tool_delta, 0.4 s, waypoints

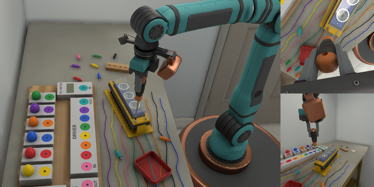R 76 739 896, 0 100 0, 42 0 91, 30. Camera 971, 7 65 75, 99 -10 0

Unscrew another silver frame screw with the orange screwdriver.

R502500500500500619491
